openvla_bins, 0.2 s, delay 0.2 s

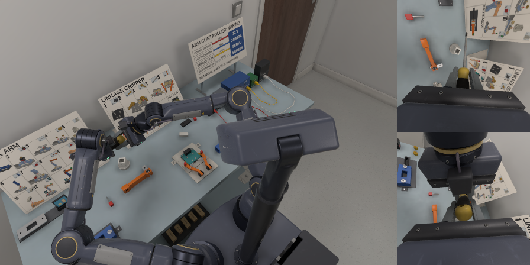R -332 42 954, -77 48 42, -49 -87 11, 33. L -371 66 973, -10 20 97, -48 -87 13, 26. Base. Camera 1007, -6 -64 -76

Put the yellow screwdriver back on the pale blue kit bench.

128 128 128 128 128 128 127 128 128 128 128 128 128 1 128 128 128
